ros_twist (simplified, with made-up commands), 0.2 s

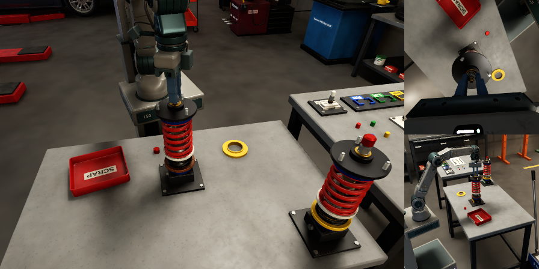R 598 -74 301, 0 0 -100, -78 62 0, 18. Base. Camera 1134 -257 618, -71 34 -62, 43 90 0

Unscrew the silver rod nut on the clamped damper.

twist: {linear: {x: 0.000, y: 0.000, z: 0.000}, angular: {x: 0.02, y: 0.01, z: 2.21}}
gripper: {position: 0.000}
cmd_vel: {linear: {x: 0.000, y: 0.000}, angular: {z: 0.00}}
